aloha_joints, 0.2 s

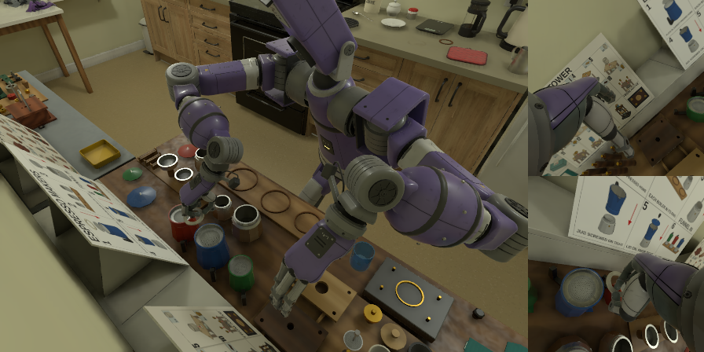R joints 119 26 -100 115 57 -92 108, 486 -36 131, -8 1 -100, 95 -31 -8, 0, tips 18 35 106, 19 54 108, 7 44 65, -10 42 58. L joints 97 82 -42 120 79 -85 36, 459 340 304, 0 0 -100, -100 0 0, 96, tips 15 12 123, 21 -106 124, 4 -106 125, -13 -107 122. Torso joints 414. Base. Camera 677 525 832, -42 -58 -70, -81 59 0
[1.690, 1.425, -0.741, 2.096, 1.375, -1.489, 0.621, 1.00, 0.015, 0.012, 0.123, 0.021, -0.106, 0.124, 0.004, -0.106, 0.125, -0.013, -0.107, 0.122, 2.077, 0.452, -1.742, 1.999, 0.988, -1.609, 1.892, 0.00, 0.018, 0.035, 0.106, 0.019, 0.054, 0.108, 0.007, 0.044, 0.065, -0.010, 0.042, 0.058, 0.414, 0.000, 0.000, 0.000]

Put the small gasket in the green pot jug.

[1.690, 1.425, -0.741, 2.096, 1.376, -1.488, 0.620, 1.00, 0.015, 0.012, 0.123, 0.021, -0.106, 0.124, 0.004, -0.106, 0.125, -0.013, -0.107, 0.122, 2.072, 0.307, -1.716, 1.930, 1.027, -1.615, 1.900, 0.00, 0.018, 0.038, 0.104, 0.020, 0.051, 0.106, 0.007, 0.045, 0.065, -0.010, 0.041, 0.058, 0.414, 0.000, 0.000, 0.000]
